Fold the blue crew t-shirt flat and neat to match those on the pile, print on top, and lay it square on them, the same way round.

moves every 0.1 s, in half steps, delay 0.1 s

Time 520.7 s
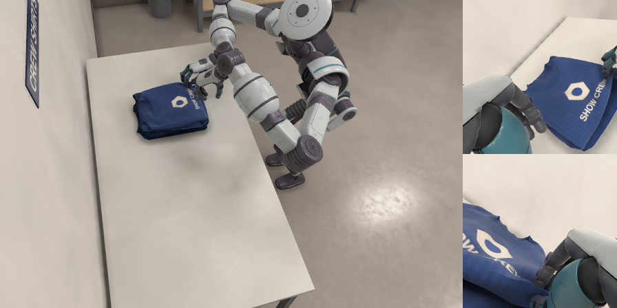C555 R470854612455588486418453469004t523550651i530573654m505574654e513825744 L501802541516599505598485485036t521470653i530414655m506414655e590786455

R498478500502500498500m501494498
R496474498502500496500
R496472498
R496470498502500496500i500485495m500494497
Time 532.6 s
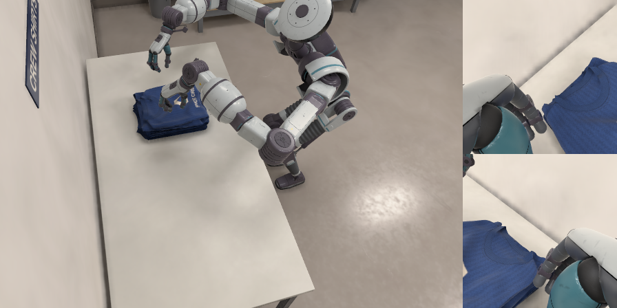C555 R435836620507597477426490434034t521531653i530585654m506585654e512813745 L460822539510600503599490507034t521469653i530415655m506415655e567791466

R486502457514518501500 L454534502498492504500e477508515
R486506457514518499500 L454538504498492504500
R484506455514516499500 L456534504498492504500
R482510455514516499500t500503500i500499500m500499500 L458536504500492502500
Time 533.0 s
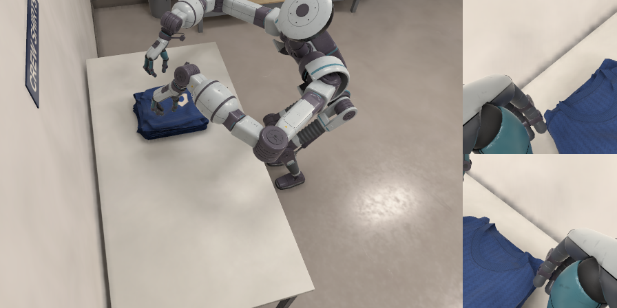C555 R432837611505599486418497443034t521531653i530585654m506585654e504810735 L450829540508600502599492513034t521469653i530415655m506415655e561793470

R482508457512516501500t500500501i500500501m500499500 L462534504500492502500
R486510459512514501500t500503500i500499500 L464534506498492502500
R486510461510514502500t500499500 L466532505498494504500i500501500
R486512463510512502500e476486451 L468530505498494504500t500499500
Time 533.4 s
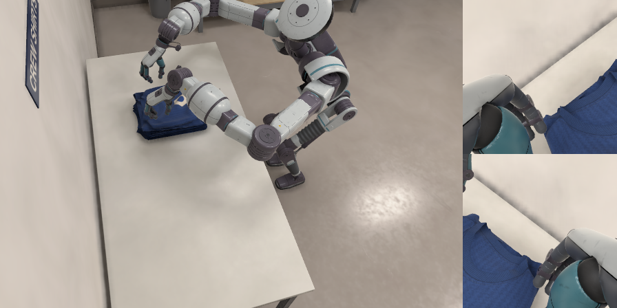C555 R428839603505600494412502453031t522533653i530584655m506584654e497809723 L442836541507600502598493519034t521469653i530415655m506415655e555796474

R487514467510512500500t500499500 L472530503500494502500
R489512468508510500500i500501500 L476526503500494502500e485504513
R491510472506508500500 L480522505
R495508484504506502500 L488510503498498502500
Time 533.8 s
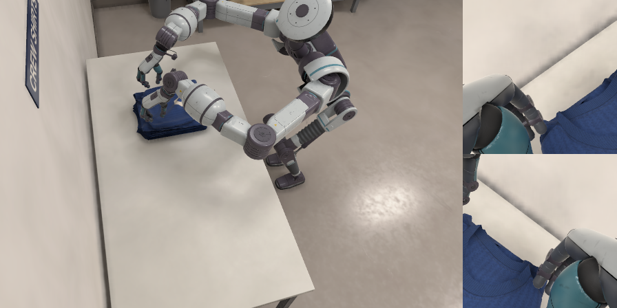C555 R425842596505600500408505460032t521532653i530584654m506584654e492807713 L436842542505600502597494523032t521468653i530416655m506415655e551799477

R498502496
hold
hold
hold
